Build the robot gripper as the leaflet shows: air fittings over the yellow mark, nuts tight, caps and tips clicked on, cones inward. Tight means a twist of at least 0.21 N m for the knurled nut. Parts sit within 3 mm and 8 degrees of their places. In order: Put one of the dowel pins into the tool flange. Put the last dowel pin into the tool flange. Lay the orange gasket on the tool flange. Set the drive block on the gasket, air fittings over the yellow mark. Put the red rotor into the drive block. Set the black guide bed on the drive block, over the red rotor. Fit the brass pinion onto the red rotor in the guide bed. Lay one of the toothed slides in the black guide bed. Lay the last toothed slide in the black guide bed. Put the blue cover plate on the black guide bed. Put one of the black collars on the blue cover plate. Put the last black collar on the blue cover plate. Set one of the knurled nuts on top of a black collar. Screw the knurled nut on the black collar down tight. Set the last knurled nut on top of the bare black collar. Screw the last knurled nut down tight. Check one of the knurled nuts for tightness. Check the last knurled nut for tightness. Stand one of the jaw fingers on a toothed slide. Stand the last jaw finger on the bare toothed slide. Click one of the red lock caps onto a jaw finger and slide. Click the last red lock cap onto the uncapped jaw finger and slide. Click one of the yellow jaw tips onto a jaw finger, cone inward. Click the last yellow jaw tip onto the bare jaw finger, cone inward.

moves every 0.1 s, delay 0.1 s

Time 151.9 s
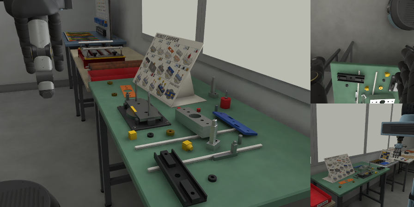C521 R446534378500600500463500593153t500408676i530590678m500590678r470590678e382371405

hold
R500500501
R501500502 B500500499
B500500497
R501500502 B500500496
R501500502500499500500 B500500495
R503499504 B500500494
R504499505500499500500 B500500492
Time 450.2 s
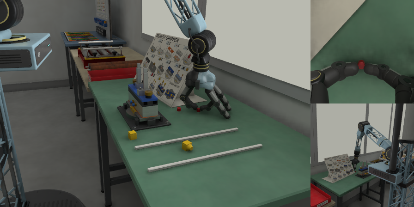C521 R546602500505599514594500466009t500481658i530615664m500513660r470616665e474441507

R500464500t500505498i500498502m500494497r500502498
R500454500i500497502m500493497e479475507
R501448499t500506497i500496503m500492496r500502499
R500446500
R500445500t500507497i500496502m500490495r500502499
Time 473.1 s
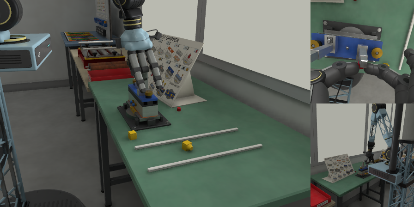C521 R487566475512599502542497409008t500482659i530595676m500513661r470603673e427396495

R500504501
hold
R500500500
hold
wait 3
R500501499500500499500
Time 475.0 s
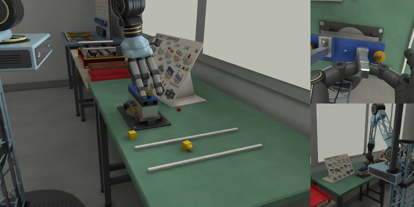C521 R487570476513599502542497409008t500482659i530595676m500513661r470603673e430398492

R500505500i500499500
R500507500
R500508500
R500509500500500500500
R499509500
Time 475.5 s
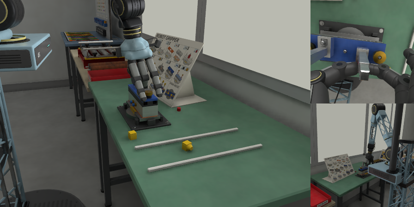C521 R487571476513599503542497409008t500482658i530594676m500514660r470603673e432398491

R499509500
hold
R500506500
R500503500
R500501500
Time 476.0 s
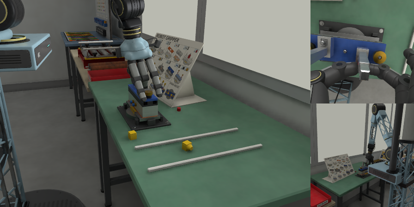C521 R487571476513599503542497409008t500482658i530594676m500514660r470603673e431398491

R499499500
hold
R500499500
hold
hold
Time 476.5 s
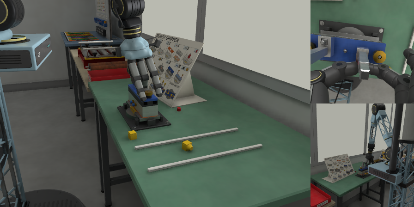C521 R487571475513599503542497409008t500482659i530594676m500513661r470603673e431398491

hold
R500499500
R500498500
hold
R500500500
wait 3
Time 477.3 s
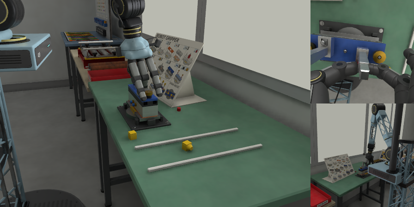C521 R487571476513599503542497409008t500482659i530594676m500513661r470603673e431398491

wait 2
R499501500t500513493m500481488r500503498
Rt500504498m500494497r500501499
Rt500499500m500500501r500501500
Rm500501500
Rt500498500
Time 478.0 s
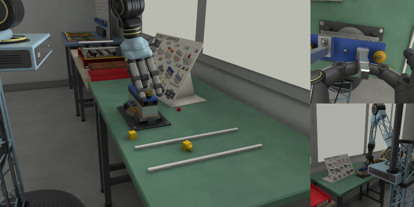C521 R487571475513599503542497409008t500482659i530594676m500513661r470601674e431398491

R500499501m500502500
R500497500t500496500i500504498m500505500r500502499
R500494500t500494499i500514493m500508499r500510494
R500486500t500496499i500517491r500512492
R500477500t500498499i500516490m500504499r500508494
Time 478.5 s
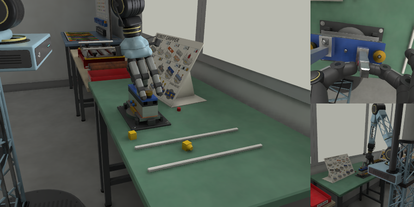C521 R487569476513599503542497409019t500477658i530603672m500519661r470609670e428396492

R500469500i500516489m500501500r500511491
R501467501500499500500t500501500i500513490r500510491
R506468504499495501500r500509493
R513472508499491502500i500503497
R526482517500483503500i500505496
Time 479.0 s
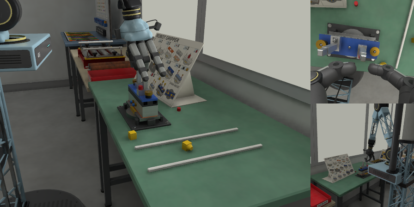C521 R489553477513599503546497411022t500477658i530621661m500521660r470623658e414391495

R537491524500475503500r500501499
R541497526500470503500i500503497
R538499525501468503500
R531500520501467501500
R524502516501467500500
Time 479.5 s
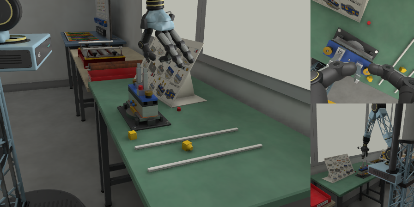C521 R507549489505600507582500443021t500477658i530625657m500521660r470625657e426396497

R519508513502469499500
R517517512502473499500
R517532510501478499500
R516544510501481499500
R515550510502483500500
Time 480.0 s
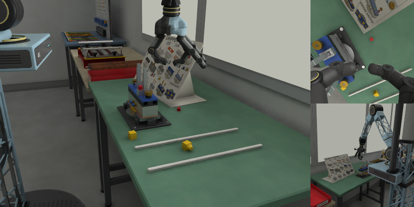C521 R516557495501599510599501486021t500477658i530625657m500521660r470625657e437402495

R515552510502485500500e542533498
R515553510502485499500e541535498
R515552511502486499500
R513547508502488499500
R510540505502490499500
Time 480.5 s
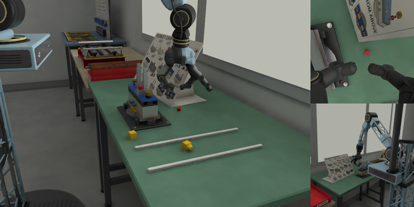C521 R524586501496599513598501518021t500477658i530625657m500521660r470625657e463423494

R506526504501494499500
R503513502
R500504500500500499500
hold
hold
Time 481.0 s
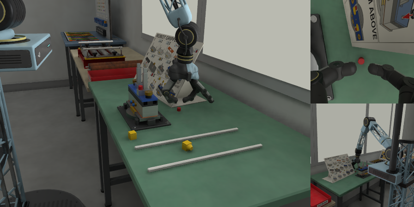C521 R526596502496599513597500526021t500477658i530625657m500521660r470625657e467429492

hold
R500503500
R500508500
R500515500
R500518500
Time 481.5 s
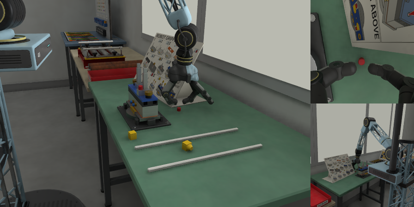C521 R526599502496599513597500526021t500477658i530625657m500521660r470625657e469431492

R499515500
R500507500
R500502500500500499500
hold
hold
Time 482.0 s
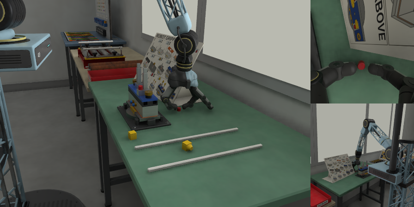C521 R526603502497599513597500526021t500477658i530625657m500521660r470625657e471434492

hold
R499500500t500503500m500496500
Rt500505500m500495500
Rm500495500
Rt500504500m500495500
Rt500503500m500495500
Rt500499500m500498500
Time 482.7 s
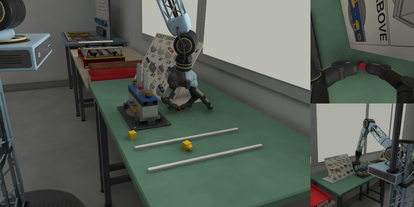C521 R526603502497599513597500526011t500481658i530625657m500516660r470625657e471434492

Rt500501498i500498502m500495497r500498502
Ri500495505r500495505
Rt500503498i500493506m500495497r500494505
Rt500503499i500496504m500496499r500497503
Rr500499501
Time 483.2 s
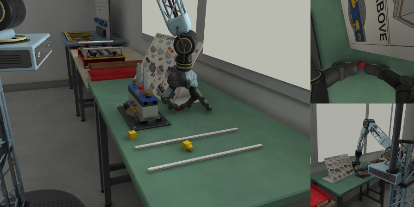C521 R526603502497599513597500526009t500482657i530619662m500513659r470618663e471434492

Ri500498501
Ri500499501
Ri500498501
hold
hold
Ri500499501
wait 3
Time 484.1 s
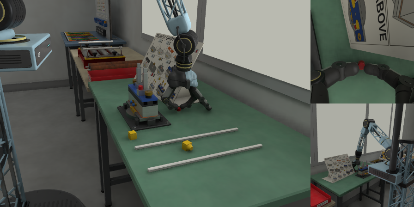C521 R526603502497599513597500526009t500482657i530615665m500513660r470619662e471433492

R500500500
R500497500
R499489497500498500500
R498478493500496500500
R496466487500493499500
R494457480499489499500
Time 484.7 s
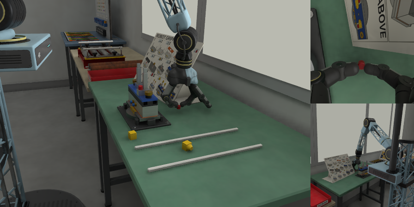C521 R526598501497599513596499528008t500482657i530615665m500513660r470619662e469430491

R493452476499486499500
R492451475499485500500
R492451474499486500500
R492451474499486500500e470473490
R492451473499485500500
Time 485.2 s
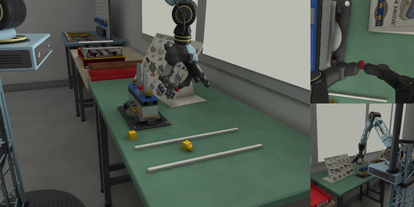C521 R522572488496599511585498552008t500482657i530615665m500513660r470619662e450411482

R493450474499485501500
R492453475499484501500
R492456476499483500500t500504498i500499501m500494497r500499501
R491466479499479500500
R490479482499474500500t500505498i500498501m500493496r500498502
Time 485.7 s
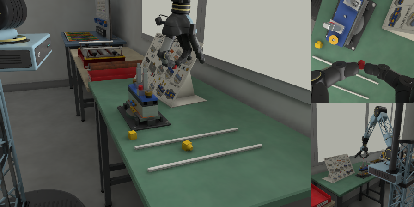C521 R517548475495600508566498575008t500482657i530615665m500513660r470619662e435400476

R489491487500470500500
R488498491500468500500t500506497i500499501m500491495r500498502
R484499500500468500500t500507497i500495503m500490495r500498502
R479500513499470501500i500496503m500489495r500497502
R474500527499472502500t500508496i500498501m500488494
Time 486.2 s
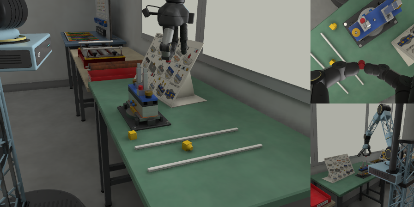C521 R510544471492600504517497599008t500482658i530610668m500513660r470615665e429397473

R470500538499474502500i500497501m500487493r500498501
R468500543499475502500t500509495m500486492r500495503
R467501545498475503500i500495503r500493504
R471504540498478503500t500510495i500494503m500485492r500493505
R478509531499483502500i500494504m500484491r500492505
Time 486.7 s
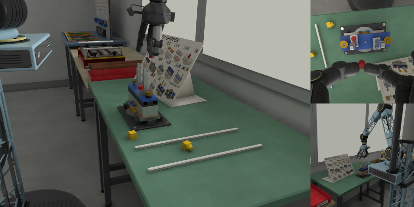C521 R494544491488599496470500595008t500483658i530605671m500513661r470608669e422393480

R486511519500490502500t500511494i500495503m500483490
R493510509i500496502m500482489r500497502
R499506503501499501500t500511493i500496502r500497501
hold
R500500499i500497501r500497501
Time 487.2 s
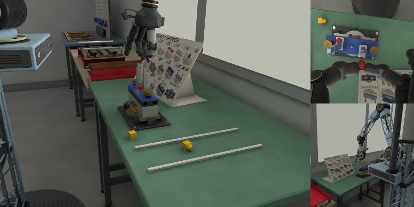C521 R489549498487599494457500590008t500483658i530598675m500513661r470601674e424394482

Rr500495502
hold
R500501500501500499500
R500502500502500496500
R500507501503500494500
